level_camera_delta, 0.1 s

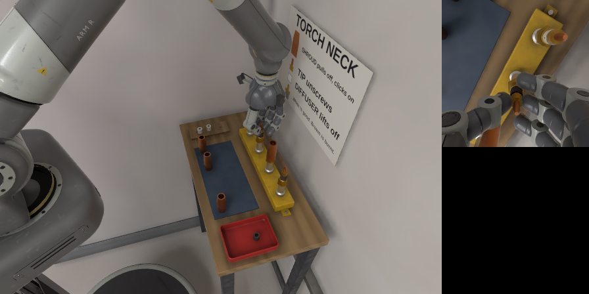R 107 608 654, 0 100 -1, 76 1 65, 10, tips 0 -16 175, 30 10 176, 0 17 178, -30 10 176. Base. Camera 1611, -2 73 69, 100 3 0

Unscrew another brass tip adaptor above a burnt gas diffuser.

R500500501500442500490t500509497i500501500m500491497r500501500 B500500500
